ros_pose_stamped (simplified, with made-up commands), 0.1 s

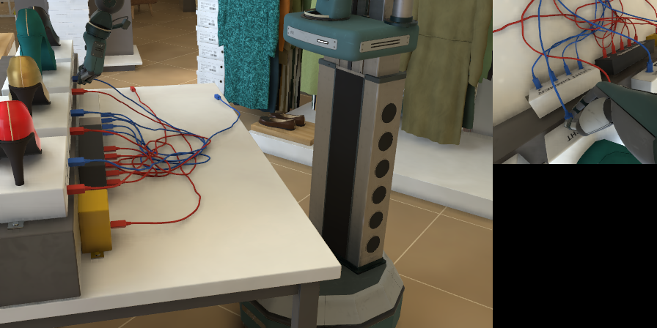R 680 -291 159, 28 -72 -64, 25 70 -67, 0, tips 16 38 124, 16 59 126, 7 45 62. Base. Camera 1215 1303 628, -52 -75 -41, -83 56 2
pose: {position: {x: 0.6803, y: -0.2909, z: 0.1585}, orientation: {x: 0.060, y: 0.903, z: -0.384, w: 0.183}}
gripper: {position: 0.0000}
thumb: {thumb_x: 0.0159, thumb_y: 0.0378, thumb_z: 0.1243}
index: {index_x: 0.0162, index_y: 0.0590, index_z: 0.1260}
middle: {middle_x: 0.0068, middle_y: 0.0453, middle_z: 0.0620}
base: {forward: 0.0000, left: 0.0000, turn_left: 0.000}

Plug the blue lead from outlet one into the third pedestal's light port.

pose: {position: {x: 0.6808, y: -0.2910, z: 0.1583}, orientation: {x: 0.059, y: 0.904, z: -0.382, w: 0.183}}
thumb: {thumb_x: 0.0159, thumb_y: 0.0382, thumb_z: 0.1238}
index: {index_x: 0.0157, index_y: 0.0586, index_z: 0.1255}
middle: {middle_x: 0.0068, middle_y: 0.0454, middle_z: 0.0619}
